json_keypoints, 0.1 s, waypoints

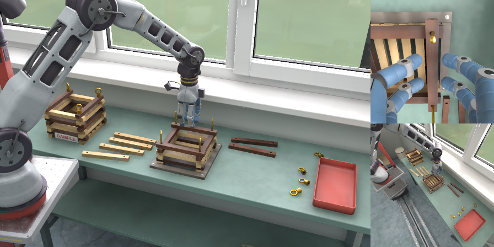R 748 434 827, 0 1 -100, 18 98 1, 25, tips 19 -20 147, 18 21 147, -18 20 147, -18 -20 146. Base. Camera 932 -828 1584, -13 85 -52, 99 16 0
{"arm": {"points": [747.3, 432.9, 947.0, 743.6, 411.5, 826.8, 751.6, 455.8, 827.1], "thumb": [18.8, -20.3, 146.9], "index": [18.4, 20.7, 146.6], "middle": [-18.4, 20.2, 147.0], "ring": [-18.4, -20.2, 146.4]}, "base": [0.0, 0.0, 0.000]}

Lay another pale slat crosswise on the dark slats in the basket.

{"arm": {"points": [737.4, 431.4, 997.0, 733.8, 410.2, 876.8, 741.7, 453.9, 877.1], "thumb": [18.8, -20.3, 147.0], "index": [18.4, 20.6, 146.7], "middle": [-18.4, 21.0, 146.8], "ring": [-18.4, -20.6, 146.6]}, "base": [-0.2, 0.1, 0.000]}
